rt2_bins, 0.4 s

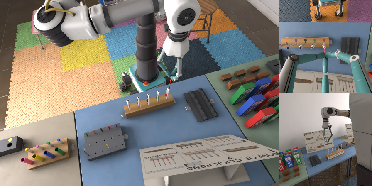R 476 -123 996, -2 4 -100, 62 79 2, 0, tips 0 -6 199, 5 3 200, -6 4 199. Camera 827 -406 1556, -50 20 -84, 43 90 -4

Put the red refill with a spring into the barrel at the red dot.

0 128 128 126 128 128 128 254 128 128 128 128 128 128 128 128 128
